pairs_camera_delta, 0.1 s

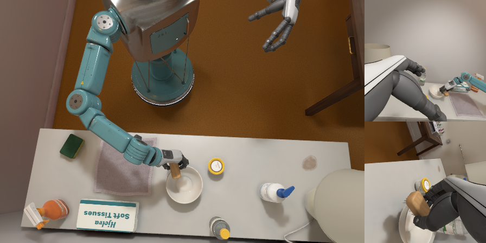R -30 174 959, 9 58 81, 97 -22 5, 31, tips 15 23 124, 22 69 125, 4 69 125. L 227 -263 722, -75 45 49, -26 -87 42, 96, tips 15 12 123, 21 -106 124, 4 -106 125. Camera 1893, 0 -25 -97

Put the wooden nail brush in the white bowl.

R: position x=+23 y=+46 z=-12 rotation rx=-0.5 ry=+1.5 rz=+5.8 grip=-15 thumb thumb_x=+2 thumb_y=+18 thumb_z=-5 index index_x=-1 index_y=-13 index_z=-4 middle middle_x=+0 middle_y=-5 middle_z=-2 | L: position x=+0 y=+0 z=+0
